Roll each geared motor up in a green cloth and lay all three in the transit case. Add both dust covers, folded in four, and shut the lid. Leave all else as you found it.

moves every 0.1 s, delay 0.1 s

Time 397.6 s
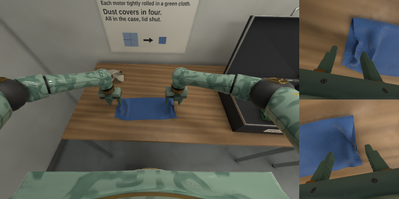C554 R534642344500600500600500499066e587563300 L448643345503600501600497496050e401559296 E500554

R472482501 L489472494499507501500
R464496500500500500503 L489473493500507501500
R461502500 L489473493500506501500
R461503501 L490474494499506501500
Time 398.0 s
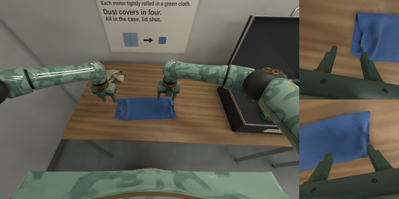C554 R522635344500600500600500499072e579559304 L444631342501600501599499485050e394552294 E500554

R460502501 L494483497499504501500
R460502501500500500505
R460502501 L500499500
R463502500
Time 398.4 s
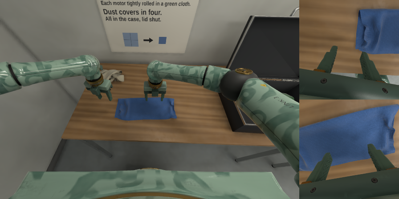C554 R505636345500600499600500499077e562561306 L441624341500600500598500480050e391549292 E500554

R477501500
hold
hold
hold
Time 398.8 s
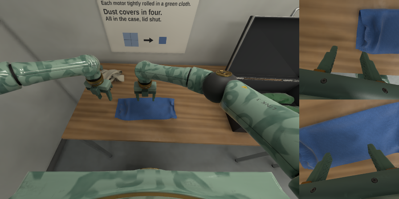C554 R495636345500600499600500499077e552562305 L441624341500600500598500480050e392548292 E500554

R500509500
R500518500
R500522500
R500522500
